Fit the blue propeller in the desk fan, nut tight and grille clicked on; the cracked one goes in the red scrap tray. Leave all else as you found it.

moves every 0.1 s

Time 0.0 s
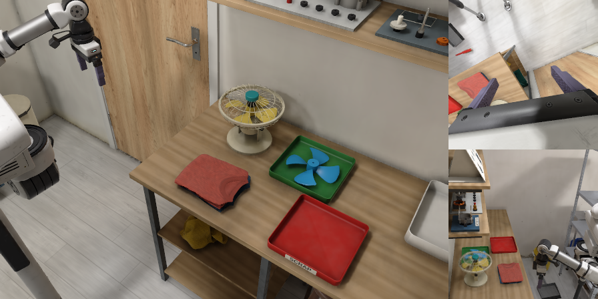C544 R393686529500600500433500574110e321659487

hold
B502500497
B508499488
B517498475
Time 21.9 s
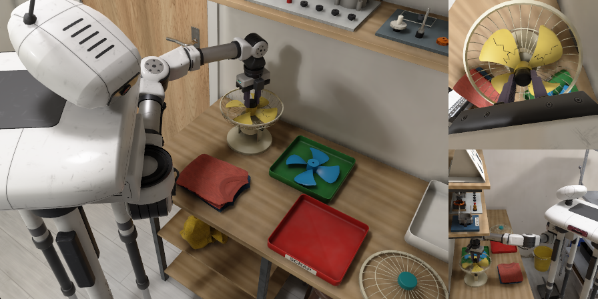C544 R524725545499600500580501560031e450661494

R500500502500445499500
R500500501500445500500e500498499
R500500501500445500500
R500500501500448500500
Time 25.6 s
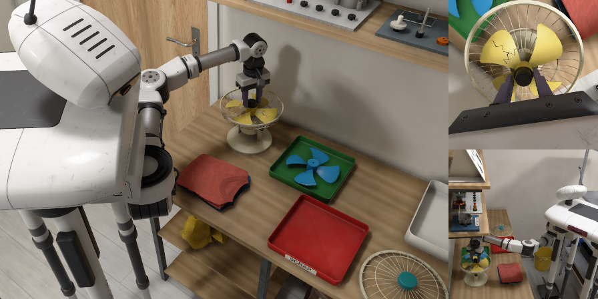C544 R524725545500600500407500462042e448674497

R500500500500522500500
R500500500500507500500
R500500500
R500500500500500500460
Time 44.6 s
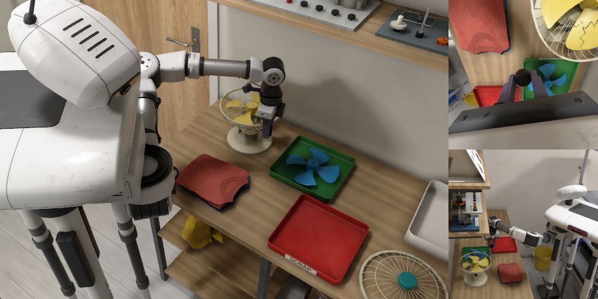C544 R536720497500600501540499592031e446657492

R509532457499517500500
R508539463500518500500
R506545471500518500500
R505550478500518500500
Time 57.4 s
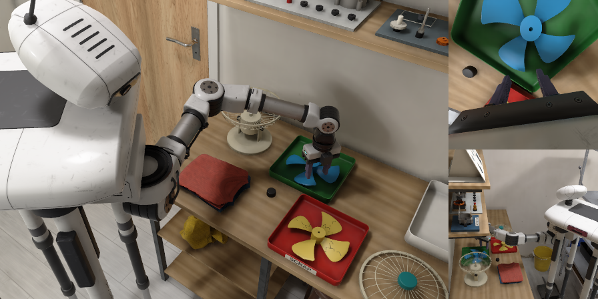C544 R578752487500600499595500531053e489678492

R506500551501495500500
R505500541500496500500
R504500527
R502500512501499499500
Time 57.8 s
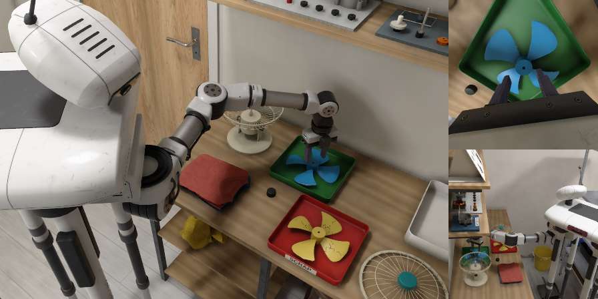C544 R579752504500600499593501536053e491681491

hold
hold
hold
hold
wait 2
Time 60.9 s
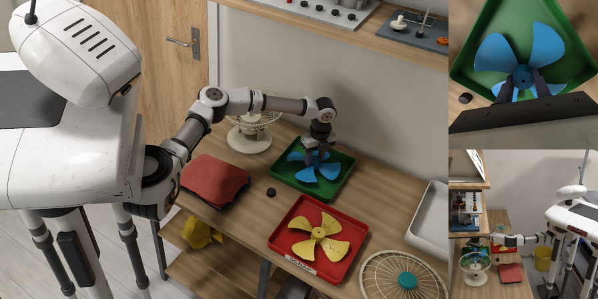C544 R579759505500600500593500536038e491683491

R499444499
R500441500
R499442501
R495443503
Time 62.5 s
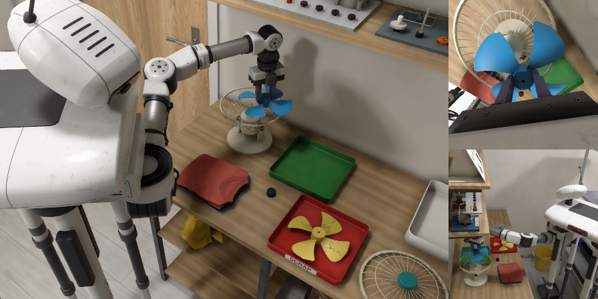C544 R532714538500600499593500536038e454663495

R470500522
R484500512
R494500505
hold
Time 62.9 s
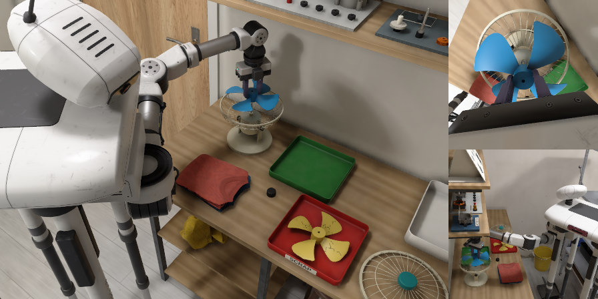C544 R524714544500600500593500536038e449663495

hold
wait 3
R500501500
R500503500
R500506501
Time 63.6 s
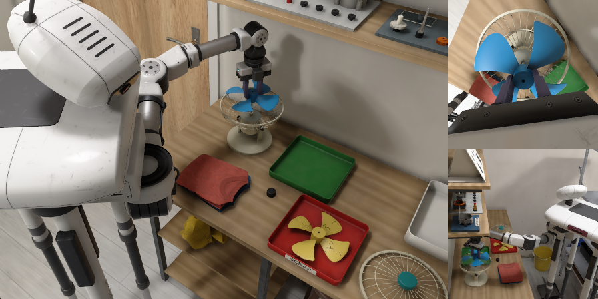C544 R524715544500600500593500536038e449664495

R501506501
R501506501
R500506500
R500506500
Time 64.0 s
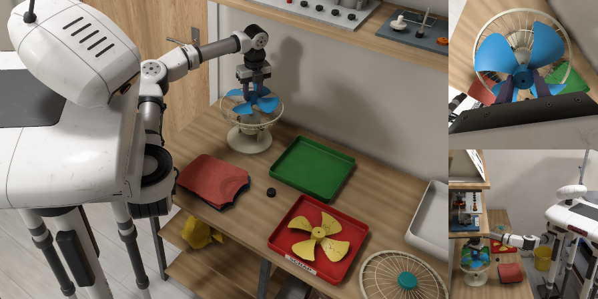C544 R524717545500600500593500536038e449665495

R500506500
R500506500
R500506500
R500505500
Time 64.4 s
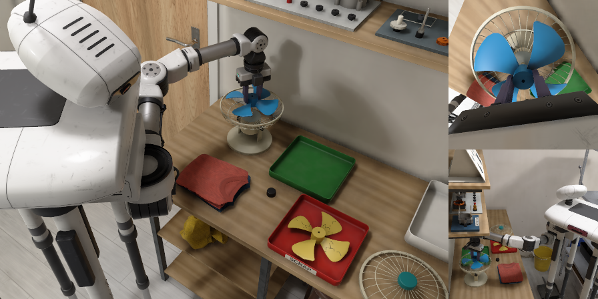C544 R524720545500600500593500536038e449666495

R500505500
R500506500
R500506500
R500506500
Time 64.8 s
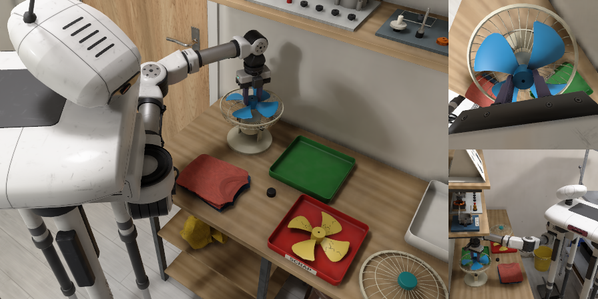C544 R524722545500600500593500536038e449667496

R500506500
R500506500
R500506500
R500506500
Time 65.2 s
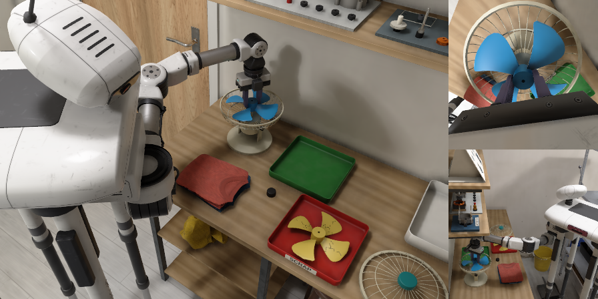C544 R524725545500600500593500536038e448668496

R500506500
R500505500
R500505500
R500506500
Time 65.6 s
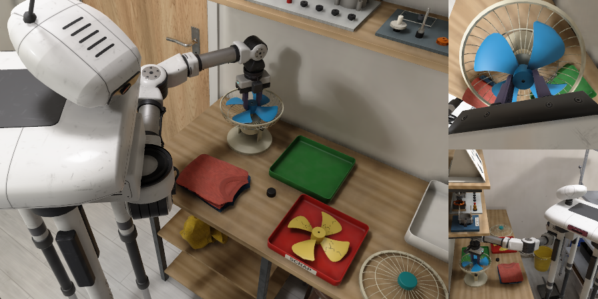C544 R524727545500600500593500536038e448669496

R500506500
R500506500
R500505500
hold
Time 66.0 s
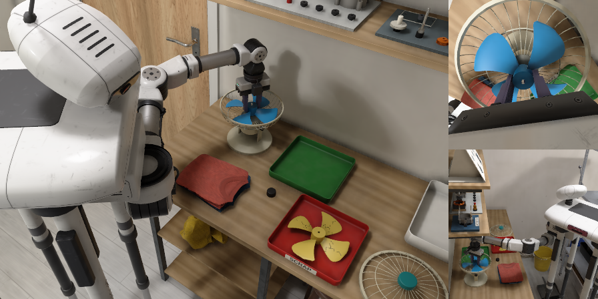C544 R524729545500600500593500536038e448671496

hold
R500501500500500500512
hold
hold
R500500500
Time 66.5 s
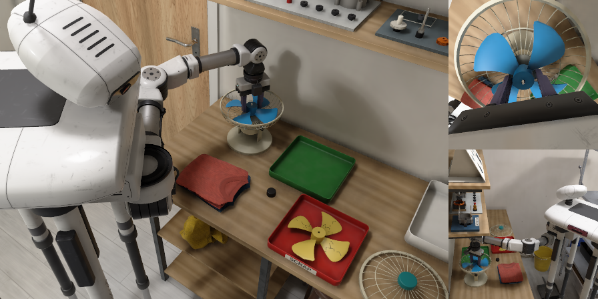C544 R524730545500600500593500536050e448671496

R500497500
R500487500
R500478497
R503478486
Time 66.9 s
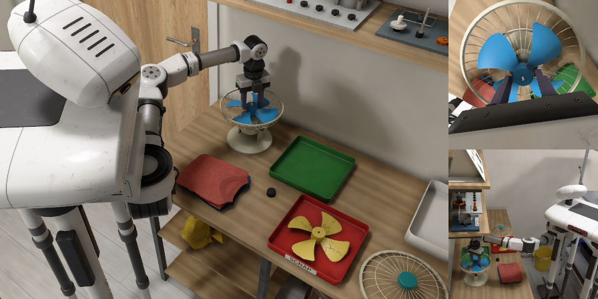C544 R524725544500600500593500536050e448668496

R506485472
R509492457
R511495448
R513497443e494494497
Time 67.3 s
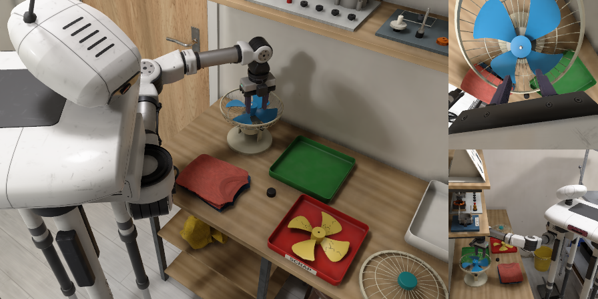C544 R528720529500600501593500536050e444664494

R513498442499500500497
R513499442
R512500442
R512503443
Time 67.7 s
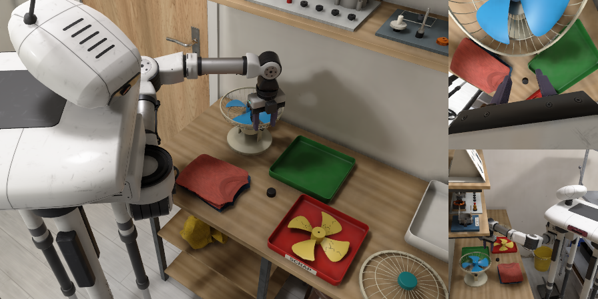C544 R534720505500600500593500536049e444661493

R512507444499499501500
R512517448
R510530454
R508542465e516516506
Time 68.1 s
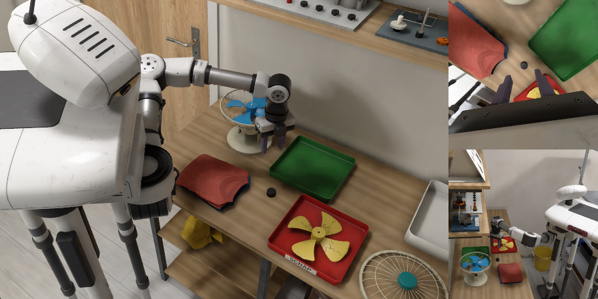C544 R539727484500600500593500537047e450660493

R506551475e514523508
R504555485e512526508
R502555492e510527507
R500548497
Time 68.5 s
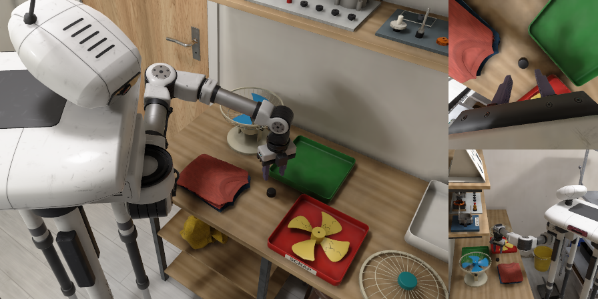C544 R541748477499600500593501536047e455670497

R500537499
R500520500
R500507500
hold
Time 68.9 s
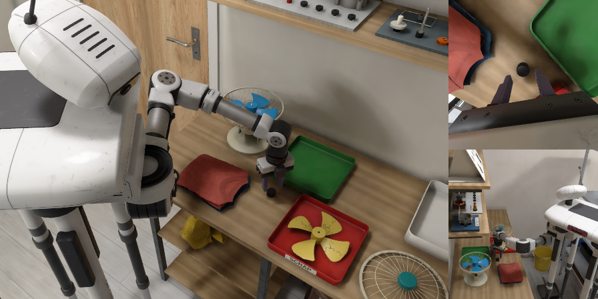C544 R541758476500600500593500536047e457675498

R500500500500499500500
hold
hold
hold
R499511501500500500495
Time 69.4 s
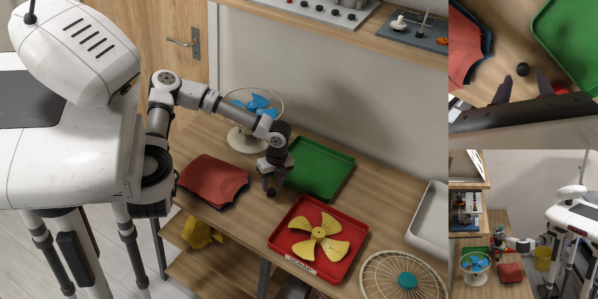C544 R541758476500600500593500537047e457675498

R499521502
R500524501
R501518501501500499500
R500510500
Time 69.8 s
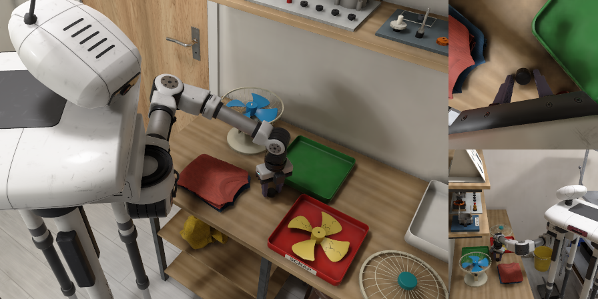C544 R541767477500600500593500537042e458679498

hold
hold
R500500500500500500460
R500500500500500500460
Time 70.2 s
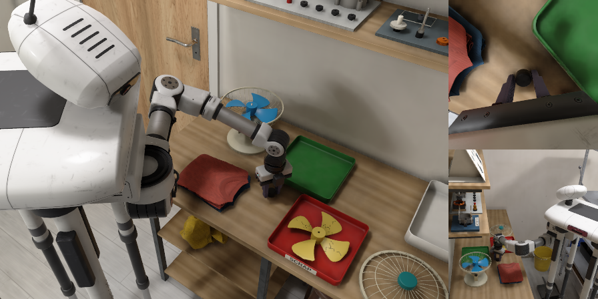C544 R541768476500600500593500537031e458679498

R500500500500500500469
hold
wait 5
R500484500500497500500
R500467501500493500500
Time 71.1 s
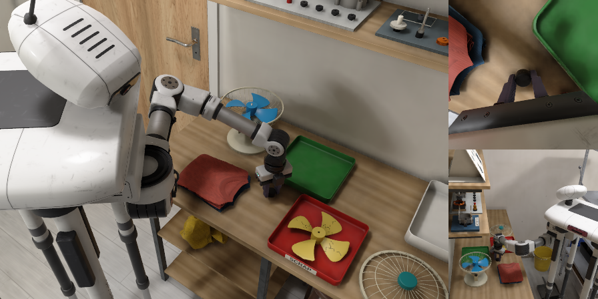C544 R541766476500600500592500538031e457678498

R499453503500488500500
R498448504499484500500
R497446508499482500500
R497447512500482501500e489474493
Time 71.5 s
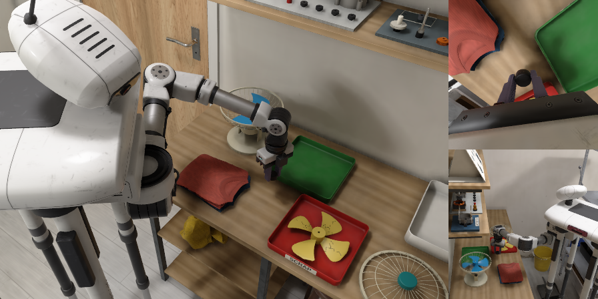C544 R540745479501600500582499557031e453667496

R496449518500482501500
R495451524500482500500
R493456532500482500500e486483493
R492462538500482500500e487500499
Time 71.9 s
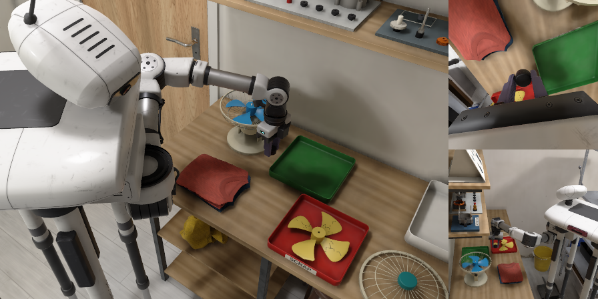C544 R538725488500600500565499576031e448658493

R491471545500482500500e489506501
R490480550500482500500
R488488553500482500500
R488494554500482500500
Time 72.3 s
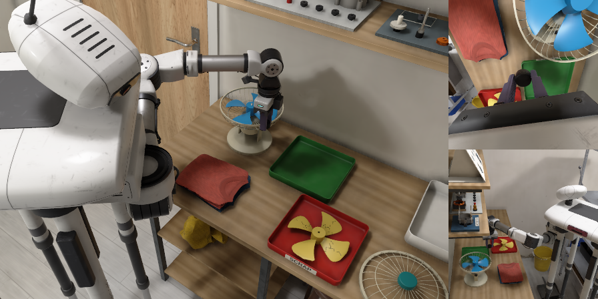C544 R533715508500600500543500590031e444659492

R488498554500482500500
R489500554501482500500
R489500554501482500500
R489500553501482500500
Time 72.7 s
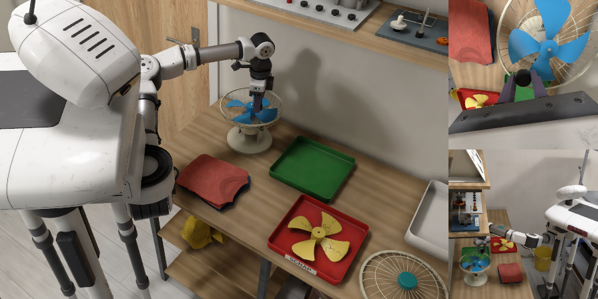C544 R528715530500600500519500598031e445660493

R490500545500485500500
R493500534500489500500
R496500519501494500500
hold
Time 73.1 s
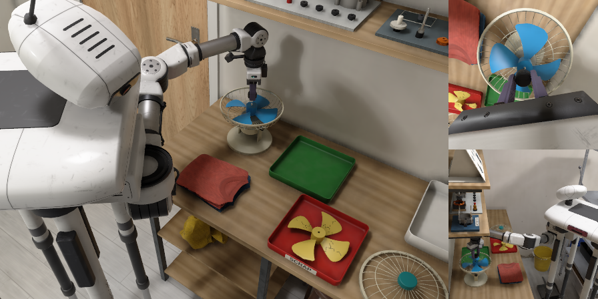C544 R524715544500600500502500600031e449662494

hold
hold
hold
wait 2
R500511501
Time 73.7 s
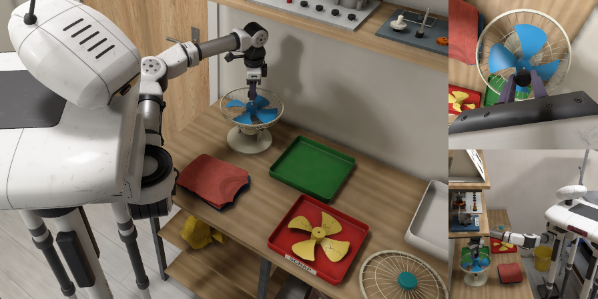C544 R524715544500600500502500600031e449662494

R500520501
R500522501
R500515501
R500510500
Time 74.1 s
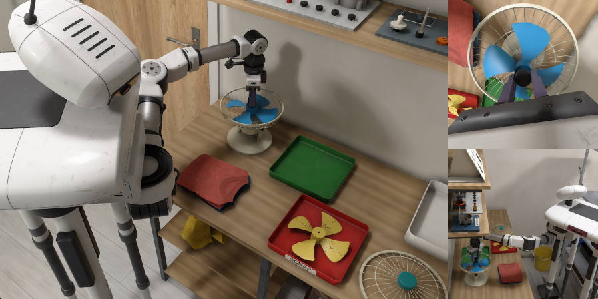C544 R524722545500600500502500600031e449665495

R500507500
hold
hold
R500501500
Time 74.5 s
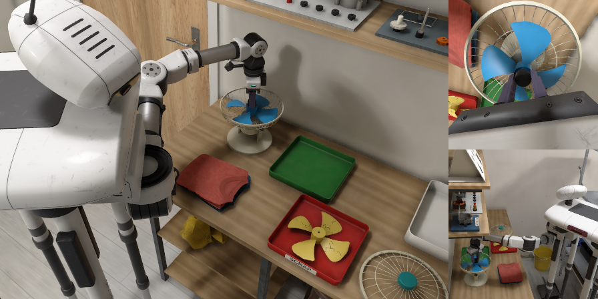C544 R524724545500600500502500600031e448666495

hold
R500501500499503501500
R500501500500521501500
R500501500500541500500
R500501500500553500500
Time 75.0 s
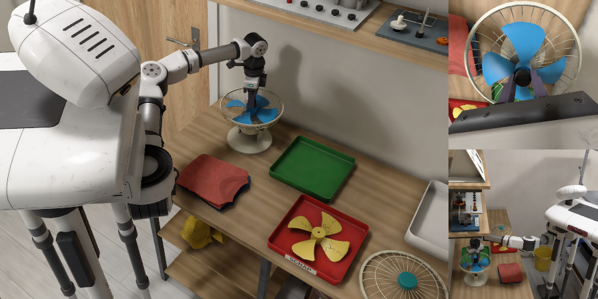C544 R524724545500600500530500595031e449667495

R500501500500555500500
R500501500500556500500
R500501500501556500500
R500501500501556500500
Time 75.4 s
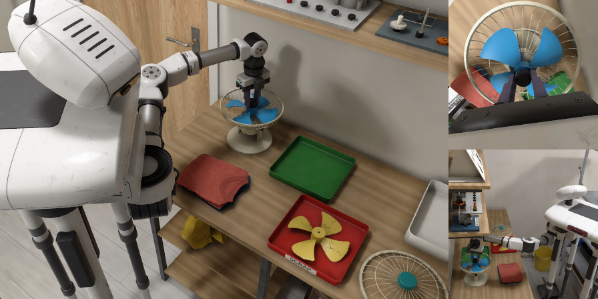C544 R524724545500600500588500547031e449669496

R500501500501555500500
R500501500501555500500
R500501500501555500500
R500501500501556500500
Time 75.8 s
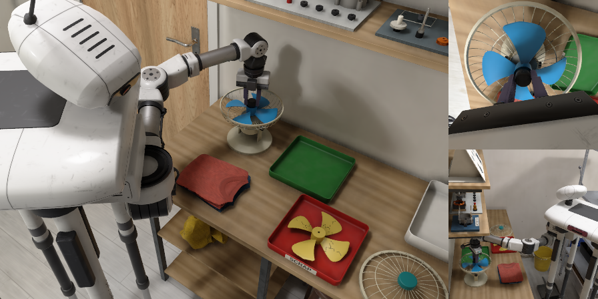C544 R524724545500600500596500472031e448671497

R500501500500556500500
R500501500500556500500
R500501500500555500500
R500501500500555500500
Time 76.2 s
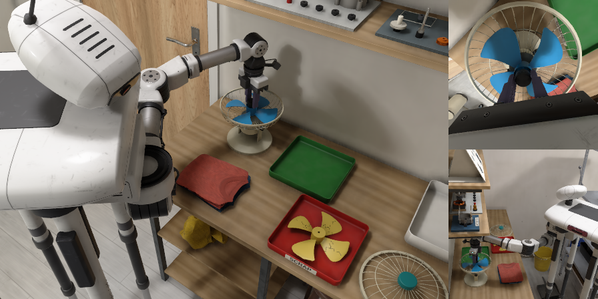C544 R524724545499600500548500412031e449673497

R500501500500555499500
R500501500500555499500
R500501500501555500500
R500501500501555500500
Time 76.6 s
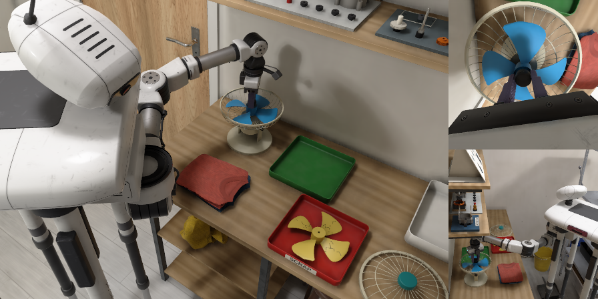C544 R524724545500600500473500404031e448675497

R500501500501556500500
R500501500501556500500
R500501500501555499500
R500501500501555499500
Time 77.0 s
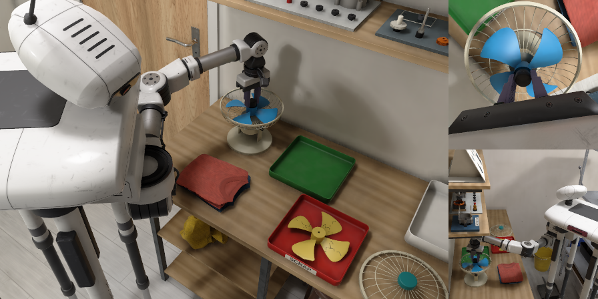C544 R524724545499600499413499451031e449676497

R500501500501555499500
R500501500501555499500
R500501500501555499500
R500501500501555499500
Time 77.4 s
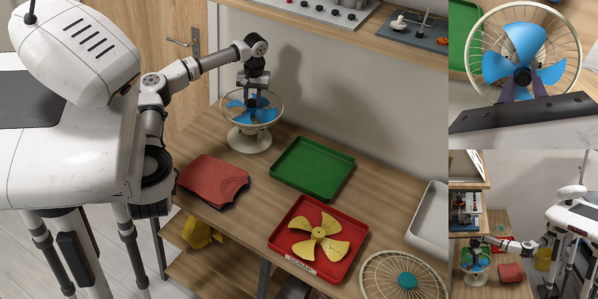C544 R524724545499600500404499527031e449677498

R500501500500552499500
R500501500500534499500
hold
hold
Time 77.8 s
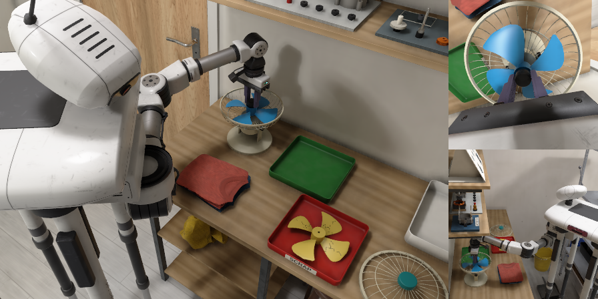C544 R524724545500600500428500569031e449678498

hold
R500501500500500500511
hold
hold
hold
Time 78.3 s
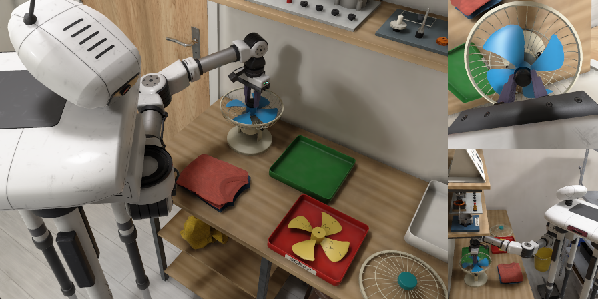C544 R524724545499600500428500569033e449678498

hold
hold
R500499500500488500500
R500499500500468500500
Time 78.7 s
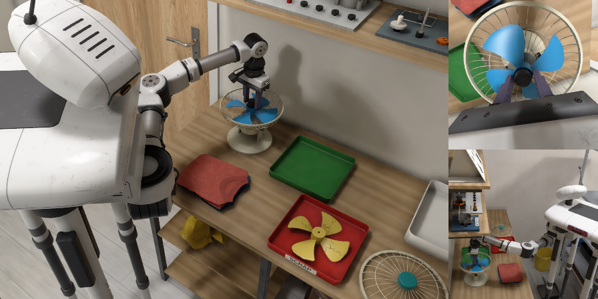C544 R524724545499600500424500565042e449678498

R500500500500452500500
R500500500500446500500
R500500500499445500500
R500499500499445499500e499500500
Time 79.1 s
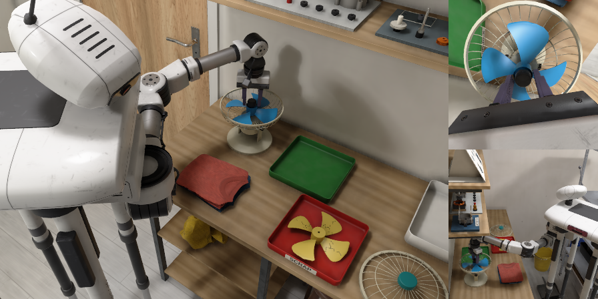C544 R524724545499600500400499499042e449677498

R500500500500445500500
R500500500500445500500
R500500500500445500500
R500500500500445500500
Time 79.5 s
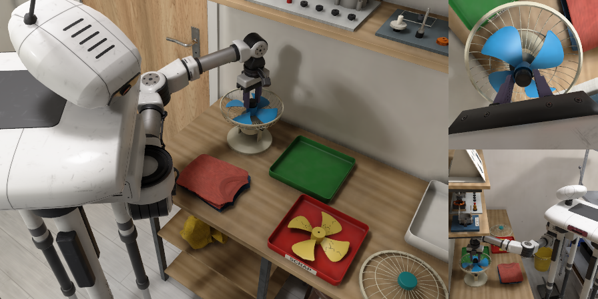C544 R524724545500600500429500429042e448676497

R500500500500445500500
R500500500499445500500
R500500500499445500500
R500500500500445500500e500500500
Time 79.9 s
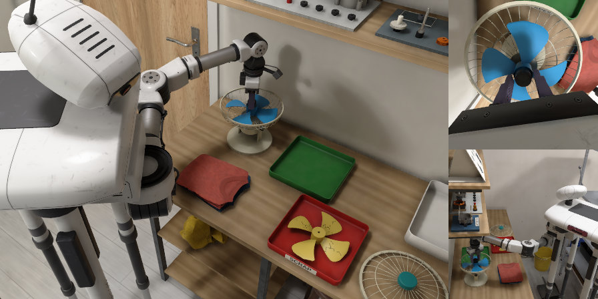C544 R524724545500600499499499400042e449674497

R500499500500445500500
R500500500500445500500
R500500500500445500500
R500500500500445500500
